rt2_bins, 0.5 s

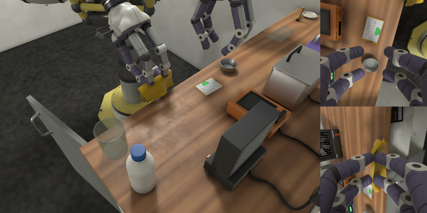R 574 257 877, 46 51 -72, -48 -54 -69, 0, tips 30 -11 236, 29 12 236, -29 9 236, -29 -15 236. L 463 466 947, 6 9 -99, -53 -84 -11, 44, tips 29 35 235, 29 -35 234, -29 -34 235, -29 35 235. Camera 1130 353 1361, -65 -9 -75, -12 99 -1

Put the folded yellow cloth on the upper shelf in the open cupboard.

0 110 93 77 123 133 128 255 128 128 128 128 128 128 128 128 128 128 128 128 128 128 128 128 128 128 199 128 128 128 128 128 128 128 128 128 128 128 128
